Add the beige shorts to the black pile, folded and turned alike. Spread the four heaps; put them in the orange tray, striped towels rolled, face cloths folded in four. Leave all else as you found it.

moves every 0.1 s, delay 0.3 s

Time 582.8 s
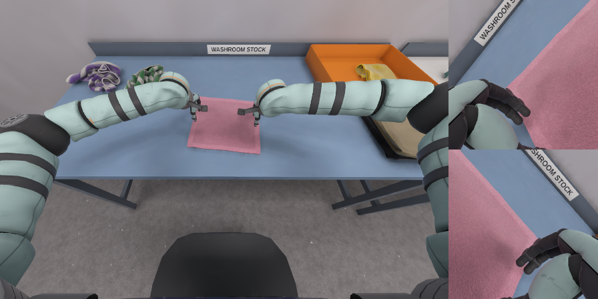C559 R529610350500600500510500600041t512513604i518566605m503566605e593546295 L472610356500600500490500400041t513487605i518434605m503434605e405563292 E500546

R500506499 L500505499
R500505499 L500504499
L500502499
hold
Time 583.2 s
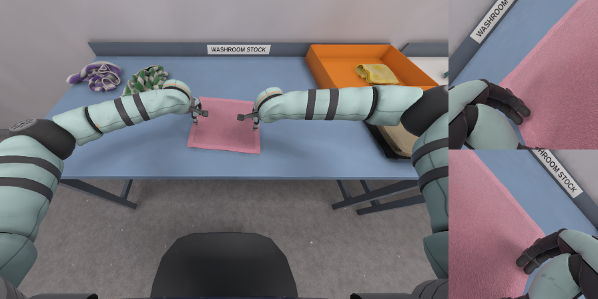C559 R530615350500600500510500600041t512513604i518566605m503566605e592548295 L472615356500600500490500400041t513487605i518434605m503434605e406566292 E500546

hold
Rt500503500i500497500m500498500 Lt500497500i500502500m500502500
Rt500505500i500495500m500496500 Lt500494500i500505500m500504500
hold
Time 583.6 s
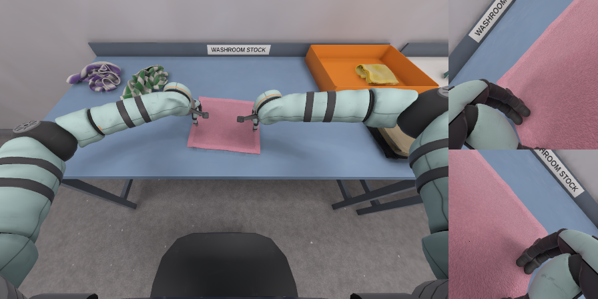C559 R529617350500600501510499600041t512513604i518566605m503566605e592549295 L472617357500600500490500401041t513487605i518434605m503434605e406567292 E500546

Rt500505500i500495500m500496500 Lt500495500i500504500m500504500
Rt500504500i500495500m500496500 Lt500495500i500504500m500504500
Rt500504500i500495500m500496500 Li500504500m500504500
Rt500504500i500495500m500496500 Lt500495500i500504501m500504501
Rt500504500i500495500m500496500 Lt500495499i500504500m500504500
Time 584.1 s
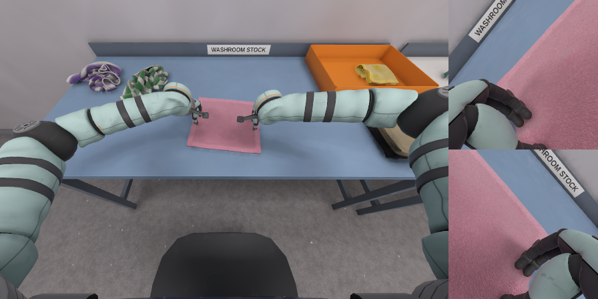C559 R529617350500600501510499600032t512517604i518561605m503562605e592549295 L472617357500600500490500401031t513482605i518438605m503438605e406567292 E500546

Rt500504500i500495500m500496501 Lt500495500i500505500m500504500
Rt500504500i500495500m500496501 Lt500495500i500507500m500505500
Rt500505500i500495500m500496500 Lm500505500
Ri500494500m500495500 Lt500495500i500506500m500505500
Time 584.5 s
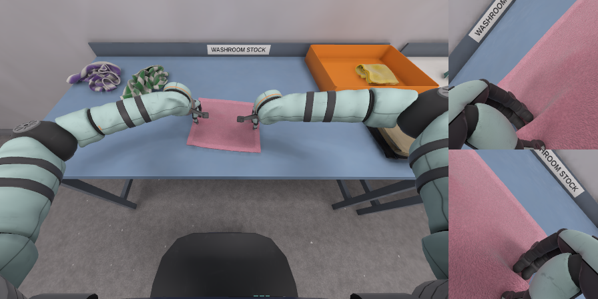C559 R529617350500600501510499600024t512520604i518555605m503557605e592549295 L472617357500600500490500401022t513478604i518443606m503443605e406567292 E500546

Rt500505500i500494500m500495500 Lt500495500i500507500m500505500
Rt500505500i500494500m500495500 Lt500495499i500507499m500505500
Rt500505500i500493500m500495500 Lt500494499i500507499m500505500
Rt500506500i500493499m500495500 L500500499t500493500i500509499m500505500
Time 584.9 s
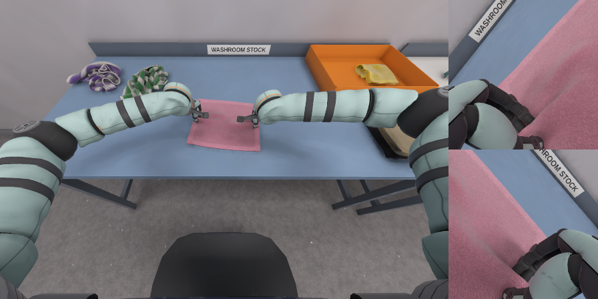C559 R529616350500600501510499600014t512524605i518550606m503552605e592549295 L472617357500600500490500401012t513474605i518449606m503449605e406567292 E500546

Rt500507499i500492498m500494500 Lt500498499i499503499m500505500
Rt500503499i500492498m500494499 Li499503499m500506500
Ri500497499m500493499 Lm500506500
Rt501513497i499493498m500496498 Lt501497499m500506499
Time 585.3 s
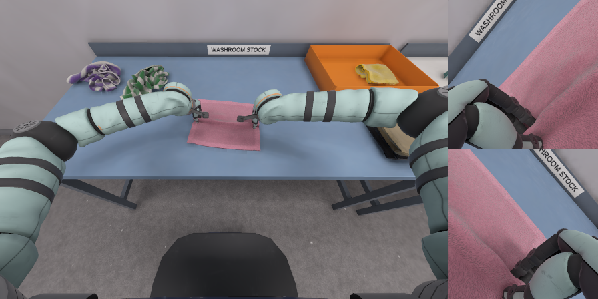C559 R529616350500600501510499600009t512526606i518545606m503548606e592549295 L472617357500600500490500401008t512473606i519452607m503453606e406567292 E500546

Rt503529489i498485493m501492495 Lt502489497i500508497m500503498
Rt505542479i497477487m501489493 Lt503475490i499517492m501507495
Rt505542476i497475485m501488493 Lt506462481i498525487m501511493
R500500499 Lt507461478i498525485m501512492
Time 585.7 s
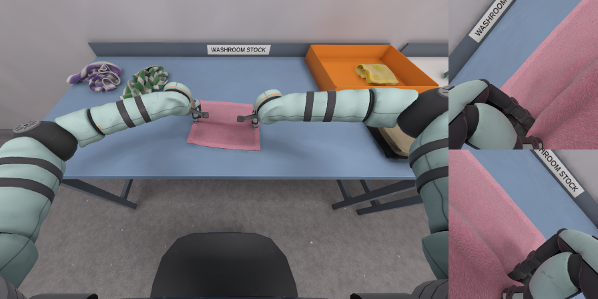C559 R529616350500600501510499600006t513525606i518541605m503544605e592549295 L472617357500600500490500401006t512475605i518453606m503458606e406567292 E500546

Ri497475484 L500499499t507462478i500523487
Rt505541475m501488493 Li499523486m500513492
Lt506462478i498524486m501513492
hold
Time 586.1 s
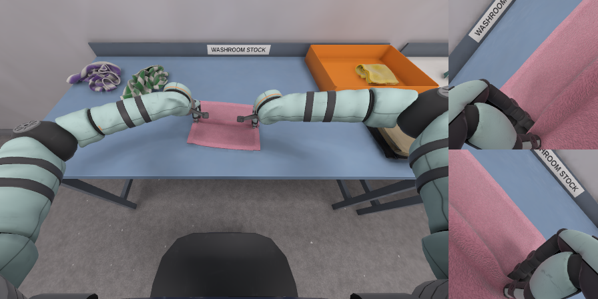C559 R529616350500600501510499600001t514528605i518541605m504543604e592549296 L472617357500600500490500401001t512471604i517457604m504458605e406567292 E500546

Lm501514492
Lt506461477i498525486
hold
hold
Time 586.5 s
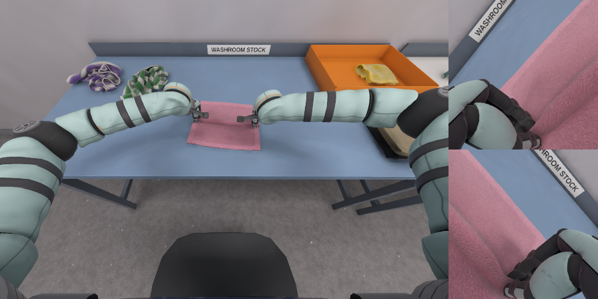C559 R529617350500600501510500600001t514529605i518541605m502543604e592549295 L472617357500600500490500400000t512471604i517458605m503459605e406567292 E500546

Lt507460477i497525485m502513492
hold
Lm502514492
hold
Lt506459476
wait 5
R500493499 L500493498
R500486499 L500486498
R500482499 L500482498
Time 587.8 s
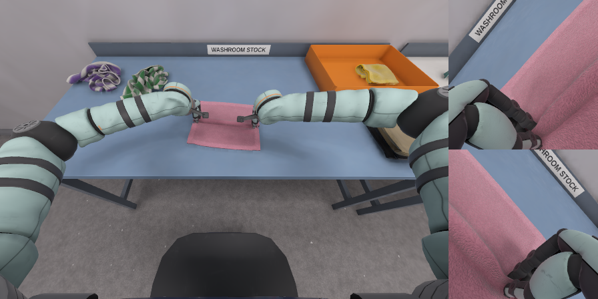C559 R529617350500600501510500600001t514529605i518541605m502543604e592549295 L472616357500600500490500400000t512472605i518459605m503460606e406567292 E500546

R500481498 L500481497
R500481498 L500481497
R500482498 L500482497
R500483499 L500482498
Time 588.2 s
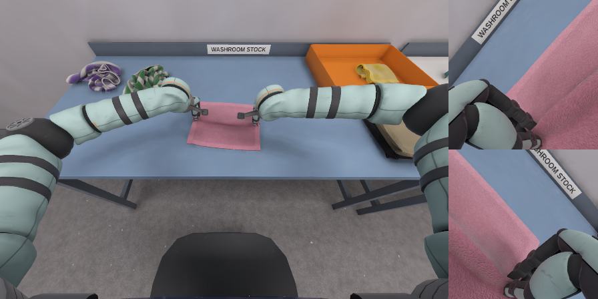C559 R529612349500600500510500600001t514529605i518541605m502543604e593546295 L472612356500600500490500400000t512472605i518459605m503460606e406564292 E500546

R500482499 L500482497e500488502
R499479495499498500500 L499480491499499500500
R499476492499496500500 L498476486
R499475490500495499500 L498475484500499501500
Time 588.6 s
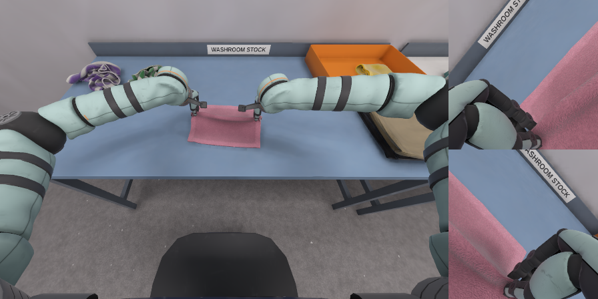C559 R529605349500600501510499600001t514529605i518541605m502543604e593542294 L472604355500600501490501400000t512472605i518459605m503460606e405560293 E500546

R498475490500495499500 L498474484500498501500
R498475491500495500500 L498475484500498500500
R498475491500495500500 L498475484500498500500
R499475491500495500500 L499475484499498500500
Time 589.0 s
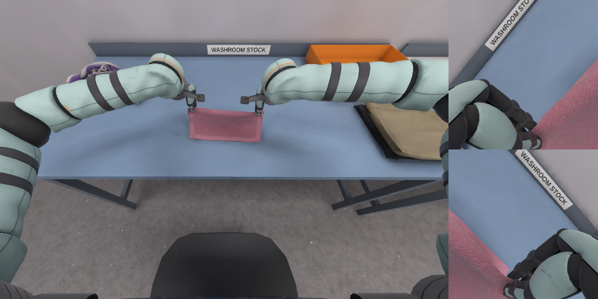C559 R529595347500600500505500600001t514529605i518541605m502543604e595537293 L471595350500600500491500400000t512472605i518459605m503460606e402554292 E500546

R499476491500495500500 L499477484
R499485494 L499485490500499500500
hold
hold
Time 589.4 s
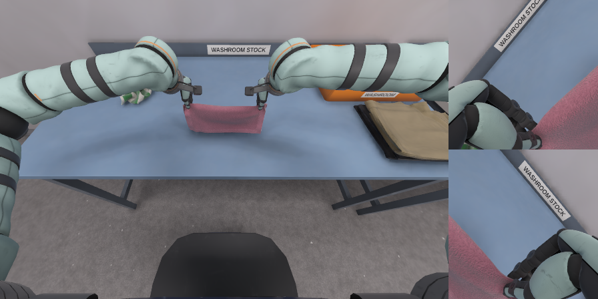C559 R528585343500600500497500600001t514529605i518541605m502543604e598531290 L470585344500600500495500400000t512471605i518459605m503460606e400546291 E500546

hold
R500499499500499500500
L500498498
hold
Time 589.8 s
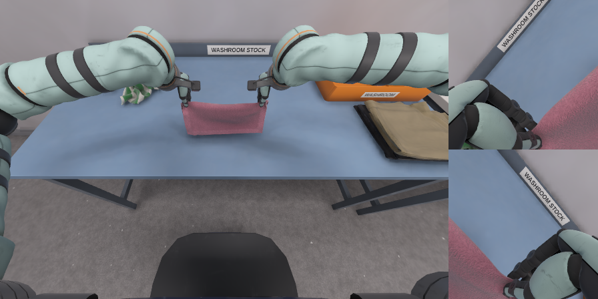C559 R528581342500600500495500600001t514529605i518541605m502542604e598529290 L470581342500600500496500400000t512471605i518459605m503460606e399544290 E500546

hold
hold
hold
hold
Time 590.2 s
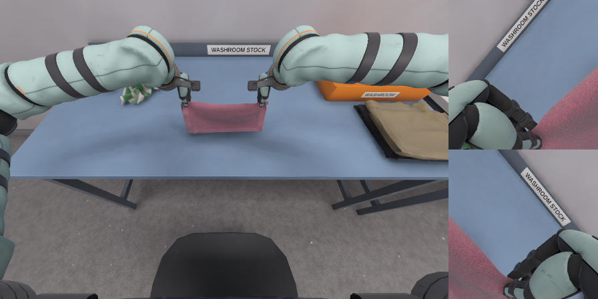C559 R528581342500600500494500600001t514529605i518541605m502542604e598530289 L470581341500600500496500400000t512471605i518459605m503460606e399544290 E500546

hold
hold
hold
hold
